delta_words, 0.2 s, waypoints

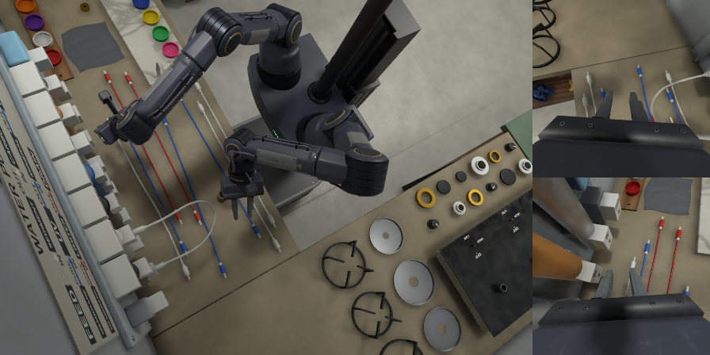R -262 1093 458, -49 80 35, 66 8 75, 29. L 133 1073 207, 13 76 -64, -98 1 -19, 30. Base. Camera 2087, 18 94 28, 98 -18 0

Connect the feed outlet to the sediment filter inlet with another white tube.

R left 11 down 38 away 29 tipaway 4 cw 8 tipright 1 L right 5 down 31 away 30 ccw 8 B500500500
